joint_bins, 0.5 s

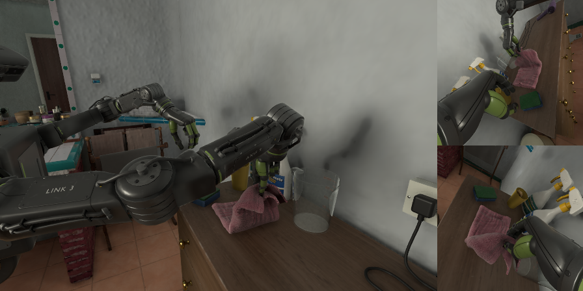R joints 94 27 -65 35 99 -90 -58, 637 -247 130, -2 -6 -100, 37 93 -7, 1, tips 17 43 122, 23 60 125, 7 58 124, -11 43 56, -22 42 51. L joints 105 36 -82 97 93 -58 14, 520 28 200, 12 -14 -98, -61 77 -18, 24, tips 15 -27 124, 24 -66 125, 6 -66 125, -10 -40 66, -22 -39 60. Torso joints 329. Camera 282 -696 427, 43 86 -29, 89 -45 -2

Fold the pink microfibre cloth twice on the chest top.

126 90 116 103 111 125 114 0 128 128 128 128 128 128 128 128 128 128 128 128 128 128 128 128 128 128 128 128 128 128 64 128 128 128 128 128 128 128 128 128 128 128 128 128 128 128 128
